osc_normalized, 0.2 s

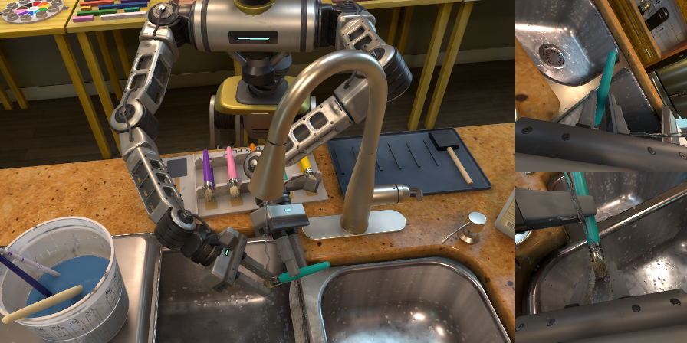R 613 53 880, 15 78 -60, 99 -16 3, 24. L 615 115 942, 82 36 -44, 56 -61 56, 15. Base. Camera 1045 102 1626, -70 -8 -71, -8 100 -4

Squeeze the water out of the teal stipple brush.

[0.000, 0.000, 0.004, 0.000, 0.000, 0.000, 0.95, 0.000, 0.000, 0.000, 0.000, 0.000, 0.000, 1.00, 0.000, 0.000, 0.000]
